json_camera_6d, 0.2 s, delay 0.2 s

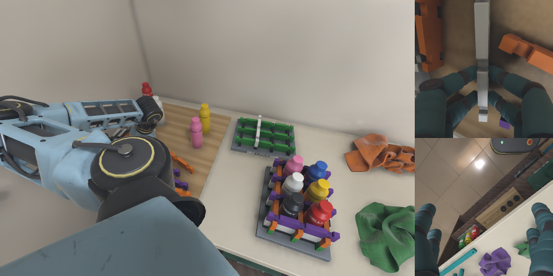R 423 332 78, 0 71 71, -47 -62 62, 112, tips 19 -66 131, 19 66 131, -19 66 131, -19 -66 131. L -260 41 721, -38 56 74, 86 50 7, 5, tips 18 10 130, 19 -11 130, -19 -11 130, -19 10 130. Base. Head 62 45. Camera 1454, 0 -71 -71
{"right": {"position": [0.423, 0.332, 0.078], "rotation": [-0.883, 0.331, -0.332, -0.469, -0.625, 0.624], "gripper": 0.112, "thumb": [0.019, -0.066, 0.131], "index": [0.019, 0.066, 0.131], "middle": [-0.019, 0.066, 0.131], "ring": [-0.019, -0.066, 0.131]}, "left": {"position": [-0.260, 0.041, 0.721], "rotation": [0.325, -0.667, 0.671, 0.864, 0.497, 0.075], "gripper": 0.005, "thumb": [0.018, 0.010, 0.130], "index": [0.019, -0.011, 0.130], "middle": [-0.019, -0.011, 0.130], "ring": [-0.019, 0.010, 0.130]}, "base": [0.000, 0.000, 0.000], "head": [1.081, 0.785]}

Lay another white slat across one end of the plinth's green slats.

{"right": {"position": [0.423, 0.332, 0.078], "rotation": [-0.883, 0.331, -0.333, -0.469, -0.625, 0.623], "gripper": 0.112, "thumb": [0.019, -0.066, 0.131], "index": [0.019, 0.066, 0.131], "middle": [-0.019, 0.066, 0.131], "ring": [-0.019, -0.066, 0.131]}, "left": {"position": [-0.255, 0.007, 0.687], "rotation": [0.325, -0.668, 0.669, 0.868, 0.492, 0.069], "gripper": 0.000, "thumb": [0.018, -0.018, 0.112], "index": [0.019, 0.029, 0.097], "middle": [-0.019, 0.031, 0.097], "ring": [-0.019, -0.029, 0.097]}, "base": [0.000, 0.000, 0.000], "head": [1.081, 0.784]}
